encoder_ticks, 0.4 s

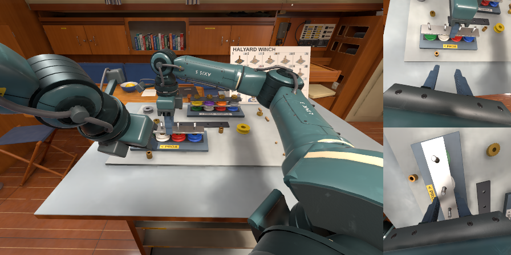R joints 99 53 -88 92 -84 99 -10, 490 -291 72, 0 0 -100, 76 -65 0, 37. L joints 150 -5 -123 105 -51 24 35, 384 -155 137, 35 -47 -81, -81 -59 0, 38. Torso joints 251. Base. Head -40 33. Camera 97 -57 369, 64 -54 -55, -64 -77 0
3177,2651,1049,3094,1094,3178,1936,37,3754,1988,647,3244,1468,2315,2451,38,251,0,0,2048,1593,2428

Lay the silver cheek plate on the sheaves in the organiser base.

3163,2655,1046,3100,1086,3163,1936,0,3754,1988,647,3244,1468,2315,2451,38,251,0,0,2048,1593,2428
